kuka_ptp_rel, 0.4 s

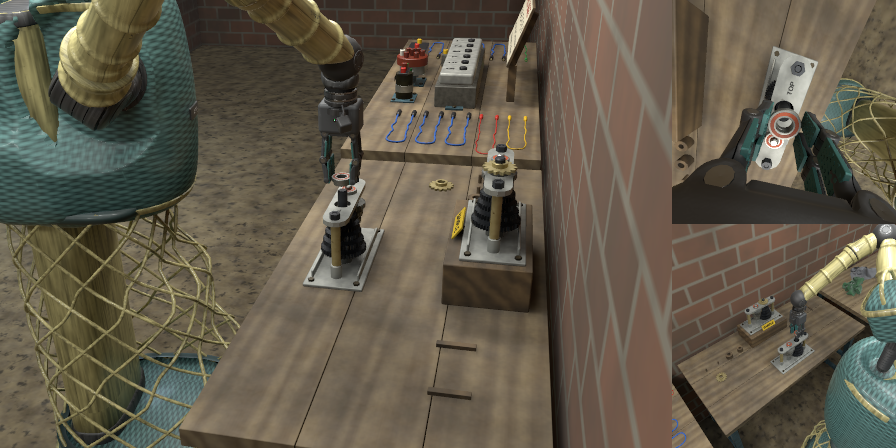R joints 142 41 34 131 -67 -56 -18, 546 -191 212, -1 1 -100, -99 14 1, 39. Torso joints 646. Base. Camera 662 -1577 784, -8 89 -44, 100 8 -3

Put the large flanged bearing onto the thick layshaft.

PTP_REL {A1 -0.09, A2 0.01, A3 -0.20, A4 0.10, A5 -0.25, A6 0.22, A7 0.09}
GRIP(24.2)
